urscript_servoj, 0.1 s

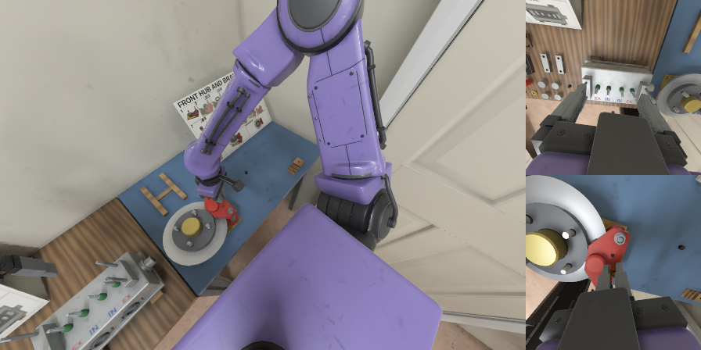R joints 147 15 26 126 -36 -42 34, 390 -140 128, 1 1 -100, 53 -85 0, 11. L joints 164 -7 -10 115 28 -60 0, 448 287 244, 0 0 -100, 0 -100 0, 94. Torso joints 756. Base. Head -46 56. Camera 100 -50 660, 39 -40 -83, -72 -70 0
servoj([2.5575, 0.2585, 0.4531, 2.2052, -0.6229, -0.7323, 0.5977]) # right
rq_move(225) # right
servoj([2.8600, -0.1207, -0.1794, 2.0009, 0.4912, -1.0444, 0.0040]) # left
rq_move(0) # left
set_torso([0.756])
set_base([0.000, 0.000, 0.0000])
set_head([-0.7999, 0.9816])

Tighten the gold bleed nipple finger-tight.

servoj([2.6200, 0.1212, 0.3873, 2.2058, -0.4093, -0.6429, 1.0086]) # right
rq_move(236) # right
servoj([2.8632, -0.1213, -0.1786, 2.0031, 0.4916, -1.0446, 0.0044]) # left
set_base([0.000, 0.000, 0.0001])
set_head([-0.7979, 0.9808])
